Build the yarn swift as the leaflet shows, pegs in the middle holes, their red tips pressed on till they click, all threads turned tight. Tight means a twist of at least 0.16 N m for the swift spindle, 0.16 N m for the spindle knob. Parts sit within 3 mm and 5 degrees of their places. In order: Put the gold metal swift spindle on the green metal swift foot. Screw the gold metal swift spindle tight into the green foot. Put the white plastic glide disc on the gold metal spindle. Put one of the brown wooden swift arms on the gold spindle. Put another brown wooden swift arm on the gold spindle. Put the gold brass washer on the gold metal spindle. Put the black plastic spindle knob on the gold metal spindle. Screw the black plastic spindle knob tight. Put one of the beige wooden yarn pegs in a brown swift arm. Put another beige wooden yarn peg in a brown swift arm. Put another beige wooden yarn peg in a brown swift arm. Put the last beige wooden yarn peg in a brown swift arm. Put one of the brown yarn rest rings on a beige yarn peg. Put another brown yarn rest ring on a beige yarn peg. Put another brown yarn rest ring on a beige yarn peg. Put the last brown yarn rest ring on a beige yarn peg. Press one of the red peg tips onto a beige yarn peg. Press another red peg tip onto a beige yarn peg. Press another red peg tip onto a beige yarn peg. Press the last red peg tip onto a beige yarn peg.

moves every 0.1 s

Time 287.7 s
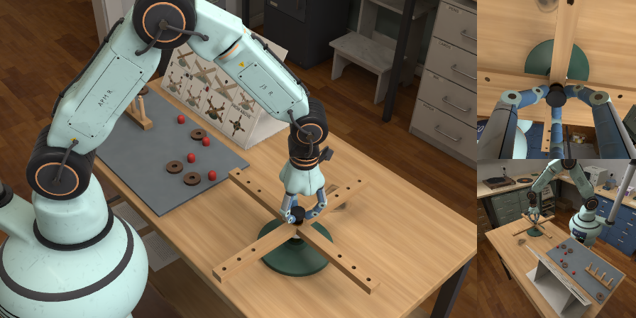C541 R533728473499600501520501402027t500478646i518511646m481511646e470607471

R500500500499557500500
R500500501500556500500
R500500501500556500500
R500500500499557500500
R500500500499556500500
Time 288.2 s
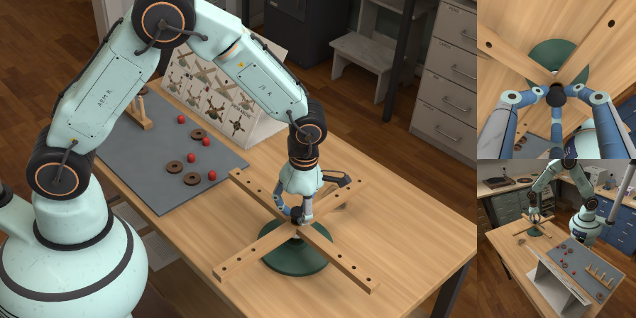C541 R533728473500600501431500428027t500478646i518511646m481511646e470606471

R500500501500552500500
R500500500500533500500i484486491m515486491
R500500500500512500500
Rt500514494i487488493m512488493
Rt500512495i490490494m509490495
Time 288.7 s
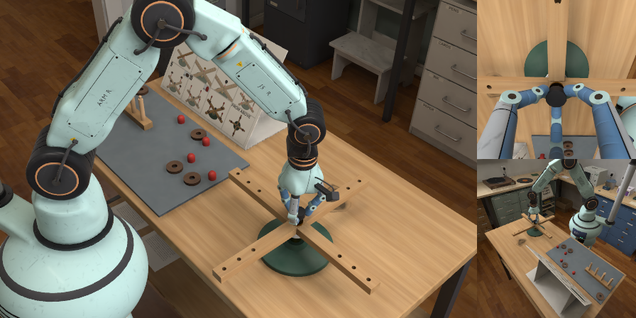C541 R533728473500600501402501482027t500478647i519510646m481511646e469606471

Rt500509496i492493496m507493496
R501500500500499500500t500503499i497497499m502497499
R501500500500496500500t500499500i501500500m499500500
R500500500500489500500t500497500i503501500m498501500
R500500500500479500500t500495500i504502500m496502500
R500500500500463500500
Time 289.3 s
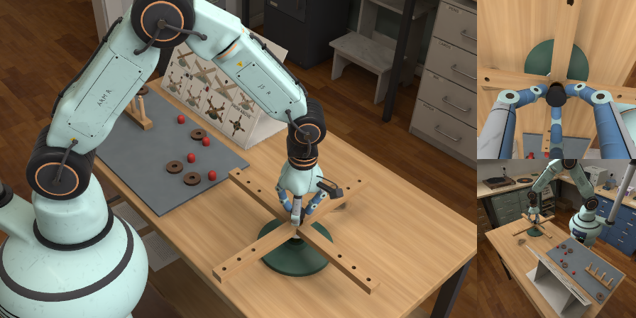C541 R533728473500600501407501464034t500474647i522512647m479512646e469606471

R500500500500449500500i503501500m498501500
R500500500500443500500i502501500m499501500
R500500500500443500500
R500501500500442501500m499501500
R500501500500442501500
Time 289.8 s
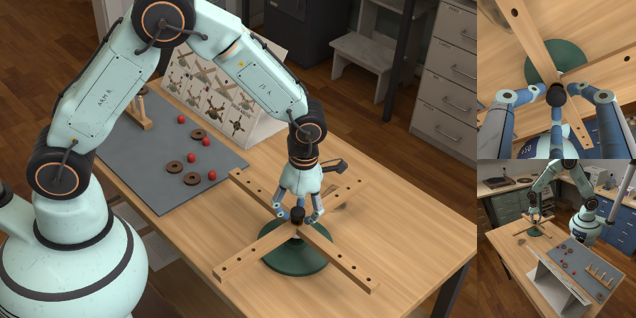C541 R533728473499600500483500401039t500472647i524514647m476514646e470607471

R500500500501443500500
R500499500501442500500
R500500500500443500500
R500500501500442500500
R500500500501442500500
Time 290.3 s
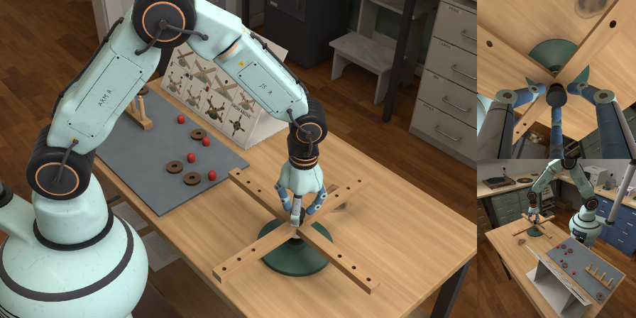C541 R533728473500600499580500440040t500472647i525514647m476514646e470606471

R500500500501442500500
R500500500500442500500
R500500500500442500500
R500500500500443500500
R500500500500443500500
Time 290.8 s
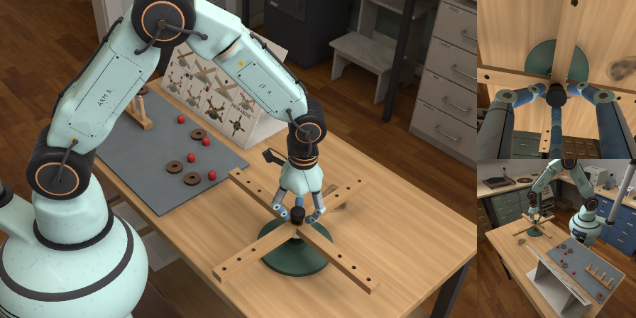C541 R533728473500600500594500534040t500472647i525514647m476514646e470606471

R500500500500442500500
R500500500500442500500
R500500500500442500500
R500500500500442500500
R500500500500442500500
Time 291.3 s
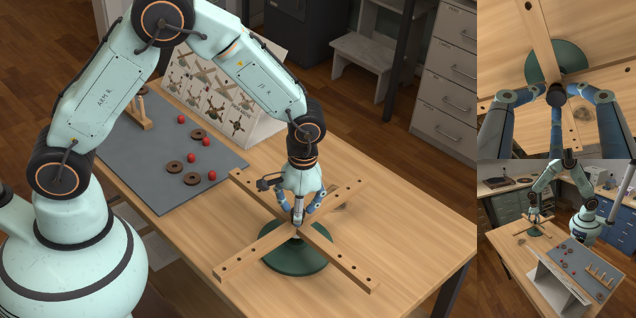C541 R533728473501600500501500600040t500472647i525514647m476514646e469606471

R500500500500443500500
R500500500500443500500
R500500500500442500500
R500500500500442500500
R500500500500446500500
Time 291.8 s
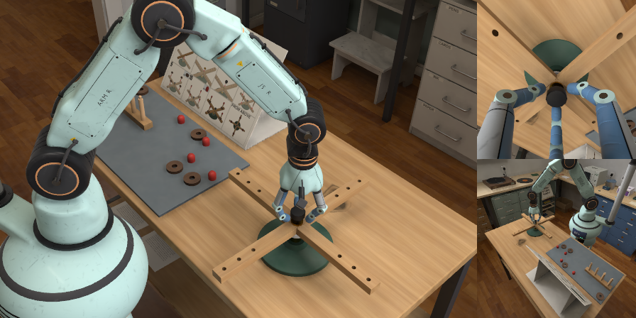C541 R533728473501600500412500547040t500472647i525514647m476514646e469606471

R500500500500467500500
R500500500500488500500
hold
hold
R500500500500501500500t500506500i495498500m505497500
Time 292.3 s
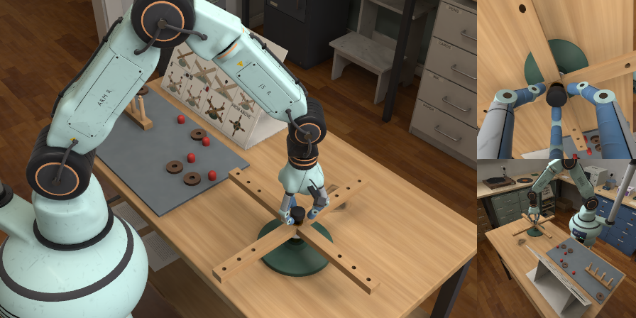C541 R533728473500600500402500519040t500472647i525514647m476514646e470606471

R500500500500503500500m508495500
R500500500500505500500t500506500i495497500m504498500
R500500500500508500500i495497500m504498500
R500500500500517500500t500504498i496498498m504498498
R500500500500528500500t500509496i489494495m511493495
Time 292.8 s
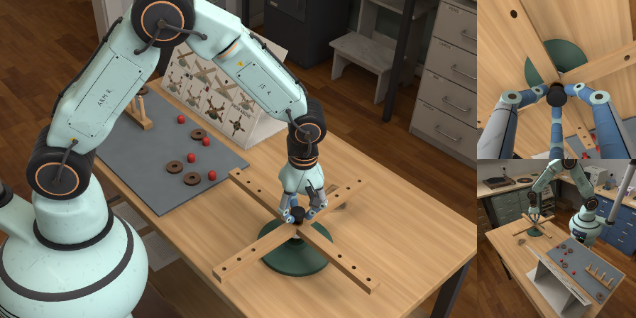C541 R533728473500600500404500529030t500477647i520511647m480512647e469606471

R500501500500542500500t500512495i485493493m514490493
R500500500500552500500
R500500500500556500500i485493493m513490493
R500500500500556500500t500513494i483492491m515489491
R500500500500556500500t500515493i481491490m517488490
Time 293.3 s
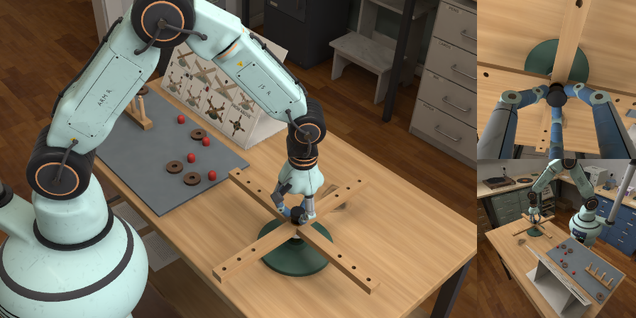C541 R533728473501600500472500596027t500478646i519511646m481511646e469606471

R500500500499556500500m518488490
R500500500499557500500
R500500500500557500500
R500500500500557500500
R500500500500556500500
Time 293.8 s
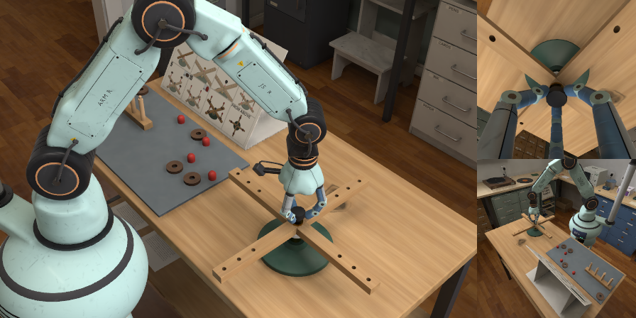C541 R533728473500600499563500578027t500478646i519511646m482511646e470606471

R500500500500557500500
R500500500500557500500
R500500500500556500500
R500500500500557500500
R500500500500557500500
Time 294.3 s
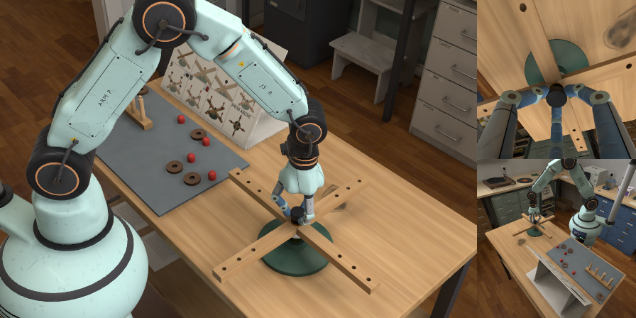C541 R533728473500600500596500472027t500478646i519511646m482511646e470607471

R500500500500557500500
R500500500500557500500
R500500500500557500500
R500500500499557500500
R500500500499557500500i481492490m518487490
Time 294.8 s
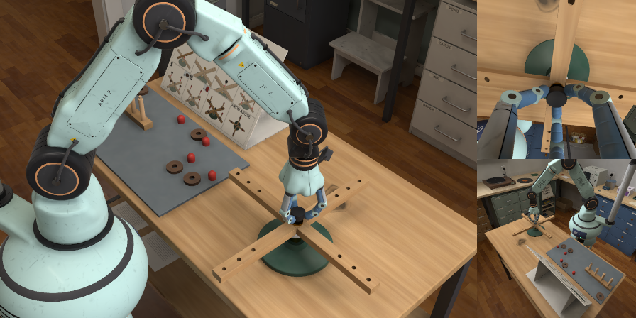C541 R533728473499600500520500402027t500478646i519511646m482511646e470607471

R500500500500556500500
R500500500500557500500
R500500500500557500500
R500500500499556500500
R500500500499556500500
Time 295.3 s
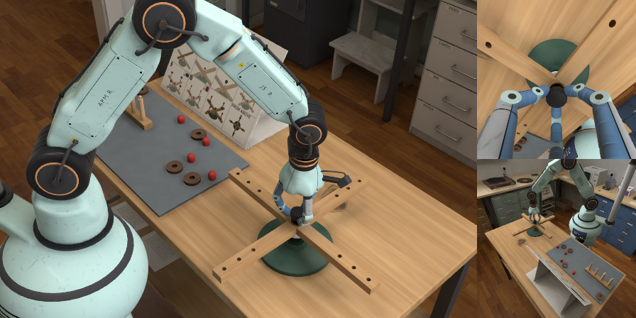C541 R533728473500600501423500436027t500478646i519511646m481511646e470607471

R500500500500552500500
R500500500500534500500
hold
Rt500512495i484493493m515489492
Rt500510496i487495494m513490493
Rt500508497i490496496m510493495
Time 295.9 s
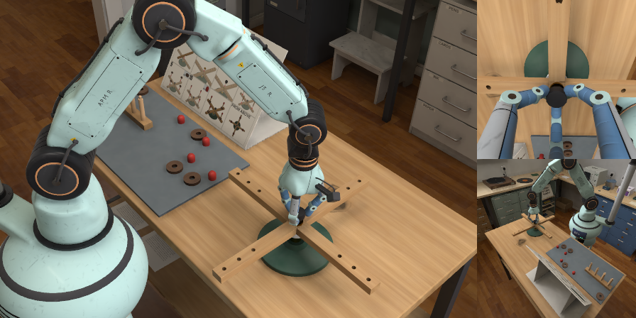C541 R533728473500600501402500481027t500478646i519511646m481511646e470607471

R500500500500499500500t500503499i496499499m504497499
R500500500500497500500t500499500i501500500m499500500
R500500500500489500500t500497500i502501500m498501500
R500500500500479500500t500495500i504502500m496502500
R500500500500463500500
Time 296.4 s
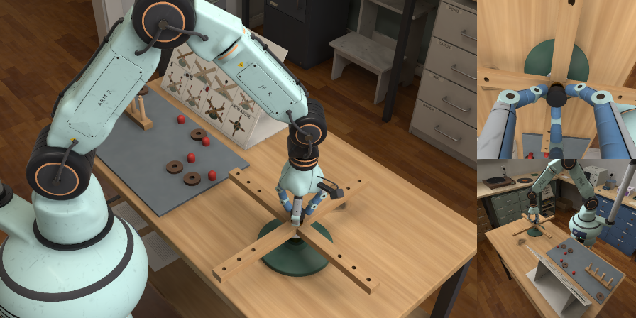C541 R533728473500600501407500464034t500475647i521513647m478512647e470607471

R500500500500449500500m498502500
R500500500500443500500
R500500500501443500500i501500500m499501500
R500500500501443500500
R500500500500442500500
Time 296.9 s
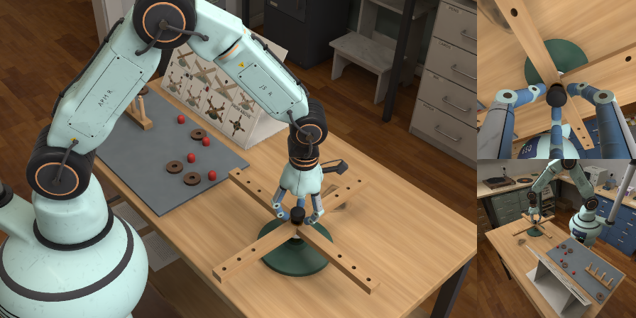C541 R533728473499600501472500404039t500472647i524514647m476514647e470607471

R500500500500442500500
R500500500501443500500
R500500500501443500500
R500500500500442500500t500499500
R500500500500442500500
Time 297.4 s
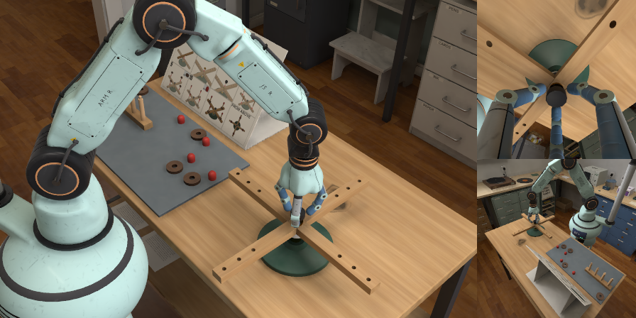C541 R533728473500600500573500432039t500472647i524514647m476514647e470607471

R500500500500442500500
R500500500500443500500
R500500500500443500500
R500500500500442500500
R500500500500442500500
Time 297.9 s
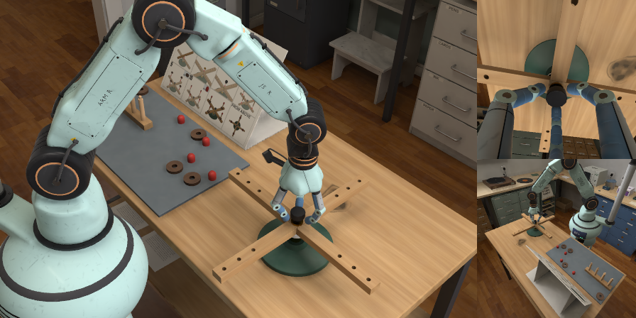C541 R533728473500600499590500544040t500471647i524514647m476514647e470606471

R500500500500443501500
R500500500500443501500
R500500500500442500500
R500500500500442500500
R500500500500442500500
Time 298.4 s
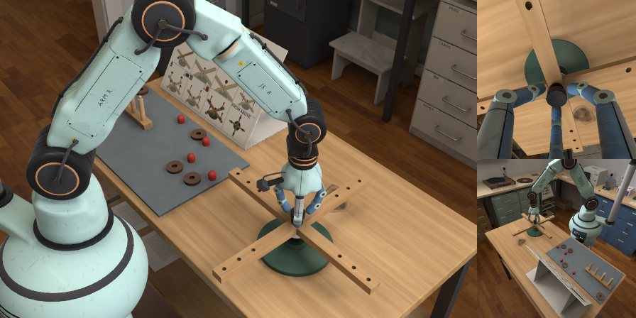C541 R533728473500600499501501600040t500471647i524514647m476514647e470606471

R500500500501443500500
R500500500501443500500
R500500500500442500500
R500500500500442500500
R500500500500446500500
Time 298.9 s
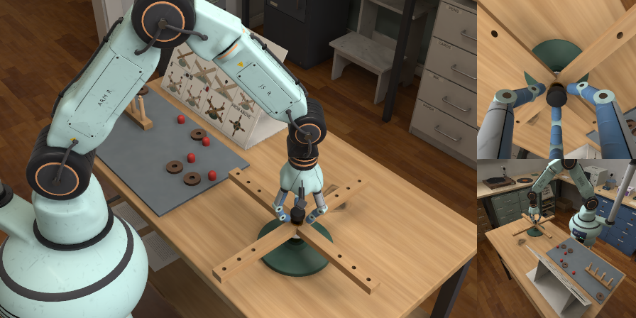C541 R533728473500600500412500548040t500471647i524514647m476514647e470606471

R500500500500466500500
R500500500500488500500
hold
hold
R499500500500501500500t500505500i495497500m505497500
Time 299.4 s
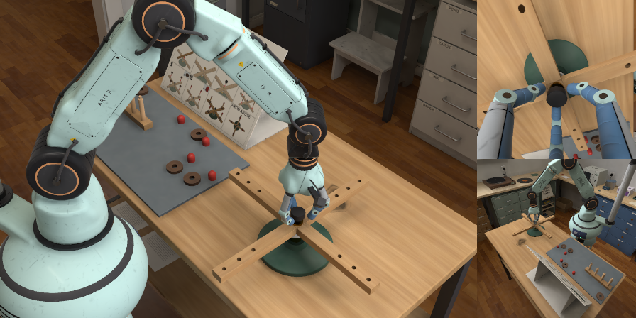C541 R533728473500600500402500519040t500472647i524514647m476514647e470606471

R499500500500503500500
R500500500500505500500t500505500i495497500m505497500
R501500500500508500500t500505500i495497500m505497500
R500500500500517500500t500503499i496498498m504498498
R500501500500529500500t500508496i488494494m511493494
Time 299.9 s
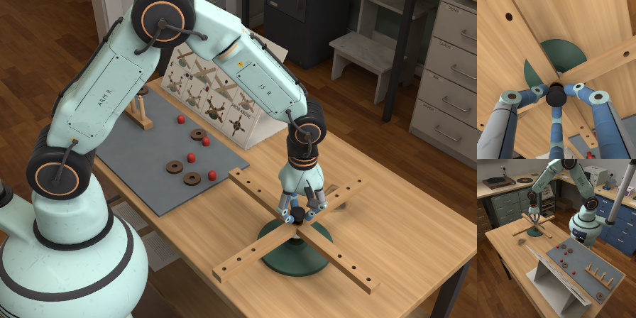C541 R533728473500600500408500540029t500477647i520511647m481512647e470606471

R500501500500542500500t500513494i482490490m517489490
R500500500500551500500t500515493i480490489m519488489
R500500500500555500500m518488490
R500500500499557500500i481490490
R500499500499557500500
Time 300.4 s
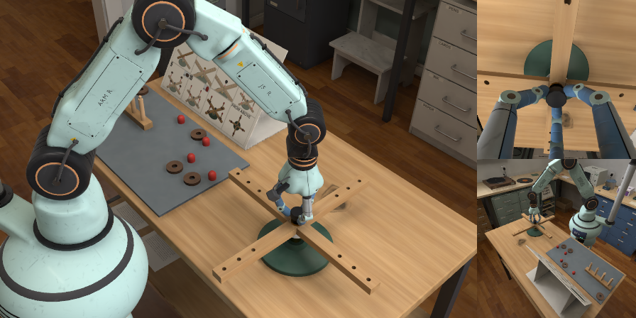C541 R533728473500600500483500599027t500478646i519511646m481511646e470606471

R500499500500556500500
R500500500500556500500
R500500500500557500500
R500499500500556500500
R500499500499556500500
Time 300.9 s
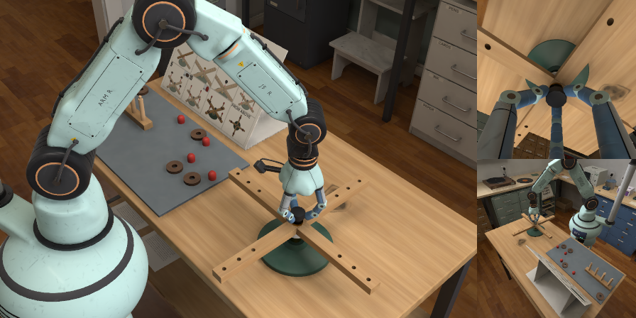C541 R533728473500600500571500570027t500478646i519510646m481511646e470606471

R500500500499557500500
R500500500500557500500
R500499500500556500500
R500500500500557500500
R499500500500556500500
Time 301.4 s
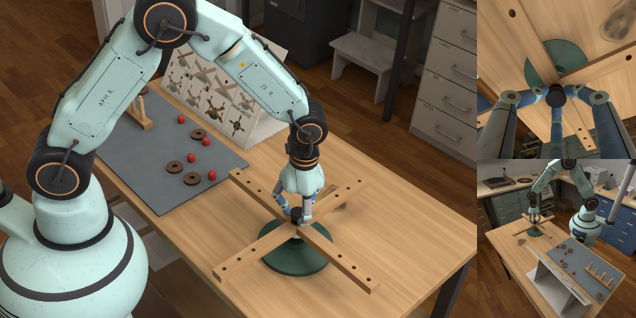C541 R533728473499600500592500461027t500478646i518510646m481511646e470607471

R499499500500556500500
R500500500500557500500
R500500500500557500500
R499499500499557500500
R500499500499557500500i481491490m517487490
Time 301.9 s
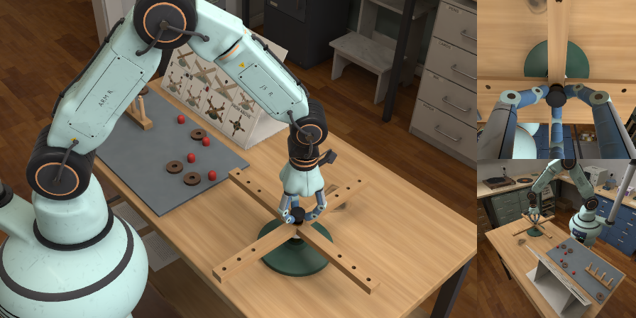C541 R533728473499600500509500400027t500478646i519510646m482511646e470607471

R500500501500556500500
R500500500500556500500
R500499500500557500500
R500499501500557500500
R500500501499556500500
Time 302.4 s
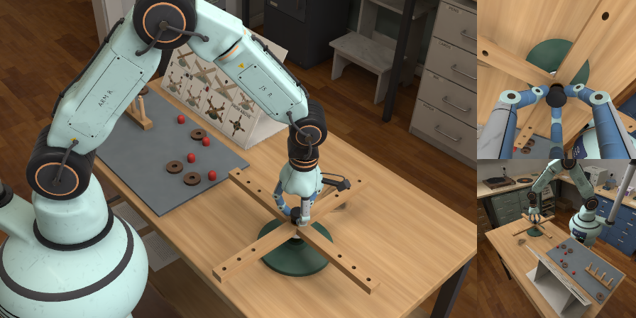C541 R533729473500600501417500445027t500478646i518511646m481511646e470607471

R500500501499552500500
R500499501500533500500
hold
hold
hold
Rt500507497i490495496m509494496
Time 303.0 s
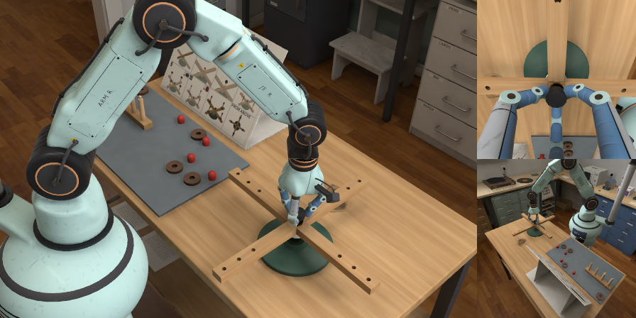C541 R533729473500600501402500481027t500478646i518511646m481511646e470607471

R500500500500496500500t500501500i499500500m501500500
R500500500500488500500t500498500i502501500m498501500
R500500501500479500500t500496500i503502500m497502500
R500500501500465500500i503501500m497502500
R500500500500452500500
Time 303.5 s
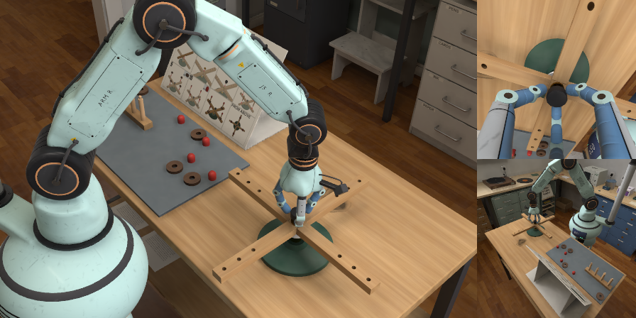C541 R533728473500600500418500442036t500474646i522513647m478513647e470607471

R500500500500447500500i502501500m498501500
R500500500501447500500t500499500i502501500
R500500500501447500500
R500500499500447500500t500499500
R500500500500446500500i501500500
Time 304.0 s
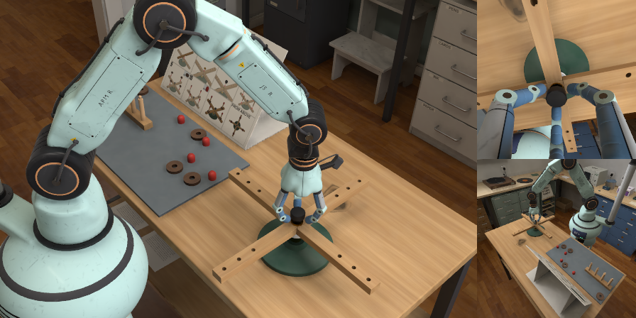C541 R533728473499600500506500400039t500472646i524514647m476514647e470607471

R500500500501446500500
R500500500501447500500
R500500500500447500500
R500500500500447500500
R500500500500447500500
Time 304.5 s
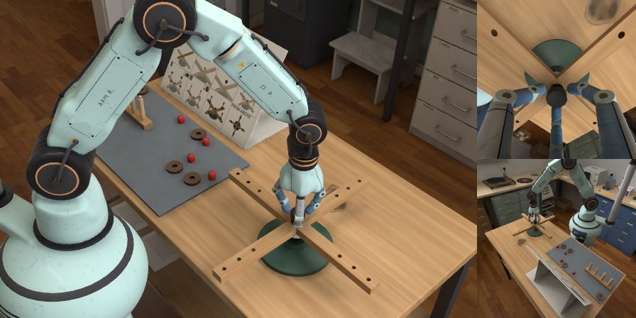C541 R533728473500600500588500452039t500472646i524514647m476514647e470607471

R500500500500447500500
R500500500500447500500
R500500500500446500500
R500500500500447500500
R500500500500446500500
